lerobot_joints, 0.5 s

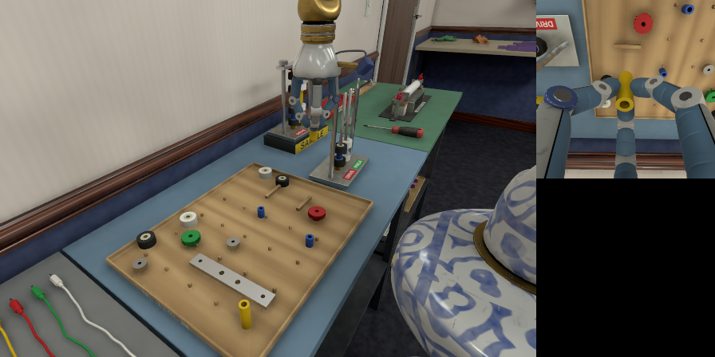R joints -12 14 -27 111 8 57 -81, 449 -83 994, 0 1 -100, 48 88 1, 10, tips 0 -14 146, 11 7 146, -10 6 146. Torso joints 515. Base. Camera 184 442 1220, 50 -69 -52, -82 -57 -4
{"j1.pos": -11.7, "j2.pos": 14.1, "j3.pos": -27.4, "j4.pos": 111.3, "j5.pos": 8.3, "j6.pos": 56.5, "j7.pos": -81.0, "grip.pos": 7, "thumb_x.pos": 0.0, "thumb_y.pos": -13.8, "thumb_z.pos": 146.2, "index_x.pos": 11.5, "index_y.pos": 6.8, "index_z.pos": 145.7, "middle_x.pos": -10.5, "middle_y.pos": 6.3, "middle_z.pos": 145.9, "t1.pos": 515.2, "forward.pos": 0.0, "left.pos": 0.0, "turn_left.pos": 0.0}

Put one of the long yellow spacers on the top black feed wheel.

{"j1.pos": -3.3, "j2.pos": 16.5, "j3.pos": -34.1, "j4.pos": 95.6, "j5.pos": 10.1, "j6.pos": 71.0, "j7.pos": -92.6, "grip.pos": 0, "thumb_x.pos": 0.0, "thumb_y.pos": -5.7, "thumb_z.pos": 142.6, "index_x.pos": 2.5, "index_y.pos": 0.8, "index_z.pos": 140.7, "middle_x.pos": -1.4, "middle_y.pos": 0.4, "middle_z.pos": 140.9, "t1.pos": 515.2, "forward.pos": -0.1, "left.pos": -0.1, "turn_left.pos": 0.0}
